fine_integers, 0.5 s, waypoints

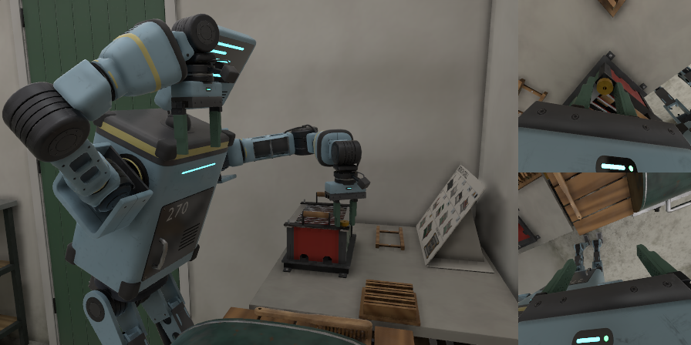R 325 -266 442, 0 0 -100, 0 -100 0, 110. L 505 228 163, 0 0 -100, -81 -59 0, 36. Base. Camera 772 -968 532, -41 90 -18, 91 41 -2
32508,-26640,44180,-31409,10,-54,11000,50477,22806,16267,-27977,14262,-14,3602,0,0,0

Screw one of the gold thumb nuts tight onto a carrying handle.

32520,-26638,44162,-31409,8,-50,11000,50422,22831,16206,-31276,-2592,-9,3601,3,-3,-1
